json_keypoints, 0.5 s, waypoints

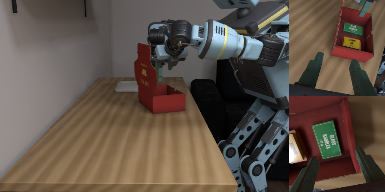R 555 -79 123, 0 -1 -100, 0 -100 1, 62. L 641 225 226, -1 -77 -64, -100 0 1, 45. Base. Camera 1071 1325 404, -30 -92 -24, -95 31 -1
{"right": {"points": [555.2, -77.8, 242.8, 555.6, -37.8, 122.5, 555.2, -119.6, 123.1]}, "left": {"points": [641.6, 317.0, 303.5, 608.0, 225.2, 226.7, 673.1, 224.9, 226.1]}, "base": [0.0, 0.0, 0.000]}

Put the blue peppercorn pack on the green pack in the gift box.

{"right": {"points": [531.7, -275.2, 229.2, 539.7, -236.2, 108.8, 523.0, -316.3, 109.6]}, "left": {"points": [641.7, 317.2, 302.5, 608.0, 225.4, 225.6, 673.0, 225.1, 225.0]}, "base": [0.0, 0.2, 0.000]}
